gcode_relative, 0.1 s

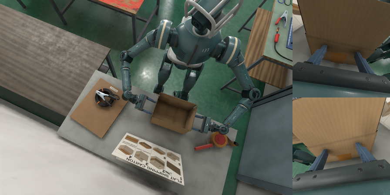R 469 -150 77, 6 94 -35, 100 -6 0, 80. L 488 146 78, -6 -94 -34, -100 7 1, 80. Base. Camera 761 -148 1162, -31 -6 -95, -28 96 3

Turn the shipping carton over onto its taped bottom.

T1 G91 G1 X-0.5 Y-5.1 Z0.6
T2 G91 G1 X0.4 Y5.1 Z0.4
